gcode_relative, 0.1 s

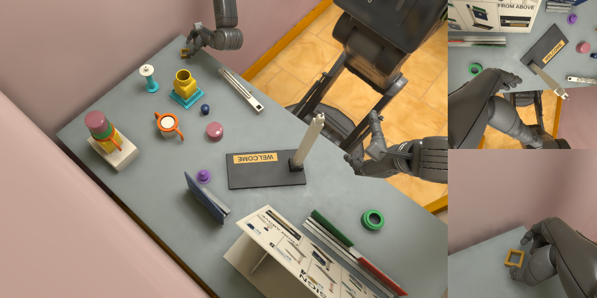R 384 -465 863, 51 -39 -77, -61 -79 0, 27, tips 15 19 124, 15 77 125, 6 44 74, -10 40 65, -22 39 59. L 422 216 1165, -55 -70 -45, -45 -20 87, 96, tips 15 12 123, 21 -106 124, 4 -106 125, -13 -107 122, -28 -104 102. Base. Camera 868 266 1826, -28 -32 -90, -74 67 0

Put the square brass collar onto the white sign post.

T1 G91 G1 X2.0 Y-1.3 Z-5.8 A0.0 B0.0 C0.0 S27.7
T1 M100 (thumb) 0.0 -11.3 0.7
T1 M100 (index) 0.0 9.3 0.7
T1 M100 (middle) 0.0 0.0 1.9
T1 M100 (little) 0.3 0.0 1.2
